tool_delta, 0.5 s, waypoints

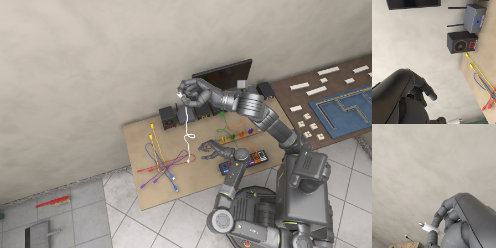R -47 633 441, -94 9 -32, -33 -1 95, 0, tips 19 35 106, 20 56 108, 6 45 62, -10 43 55, -22 42 51. L 40 1182 475, -82 55 -18, 30 14 -94, 19, tips 15 -23 124, 15 -70 125, 6 -44 74, -10 -40 66, -21 -39 59. Base. Camera 1461, -3 88 48, 100 4 0

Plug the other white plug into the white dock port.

R500500500500500500501t501507497i501492495m500499500r499501500l500500500 L500500500500500500501t500500500i500500500m500500500l500500500 B500500500
